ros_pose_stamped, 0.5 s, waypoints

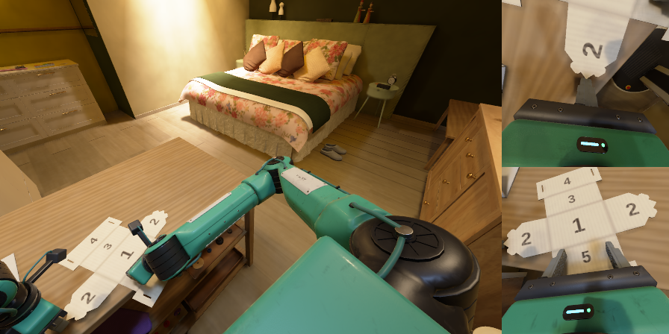R 513 25 17, 63 30 -71, 43 -90 0, 78. L 475 217 21, -2 1 -100, -84 -53 1, 0. Base. Camera 119 -52 575, 59 -49 -64, -64 -77 0
right_pose: {position: {x: 0.5126, y: 0.0255, z: 0.0171}, orientation: {x: -0.903, y: -0.203, z: -0.369, w: 0.083}}
right_gripper: {position: 0.0780}
left_pose: {position: {x: 0.4751, y: 0.2174, z: 0.0214}, orientation: {x: -0.876, y: 0.482, z: 0.010, w: 0.003}}
left_gripper: {position: 0.0000}
base: {forward: 0.0000, left: 0.0000, turn_left: 0.000}

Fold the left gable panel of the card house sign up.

right_pose: {position: {x: 0.5112, y: 0.0256, z: 0.0094}, orientation: {x: -0.906, y: -0.206, z: -0.360, w: 0.085}}
left_pose: {position: {x: 0.4876, y: 0.1979, z: 0.0660}, orientation: {x: -0.876, y: 0.482, z: 0.003, w: -0.003}}
left_gripper: {position: 0.0001}
